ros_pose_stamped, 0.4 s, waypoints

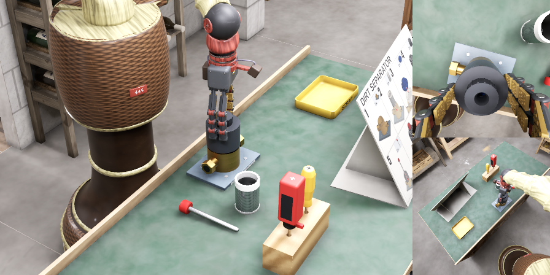R 693 7 136, 1 -1 -100, 66 -75 1, 84. Camera 1897 -739 1102, -71 41 -58, 52 85 -3
pose: {position: {x: 0.6933, y: 0.0069, z: 0.1355}, orientation: {x: 0.937, y: 0.350, z: 0.001, w: 0.006}}
gripper: {position: 0.0841}

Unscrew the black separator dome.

pose: {position: {x: 0.6923, y: 0.0077, z: 0.1351}, orientation: {x: 0.685, y: 0.729, z: -0.001, w: 0.006}}
gripper: {position: 0.0702}
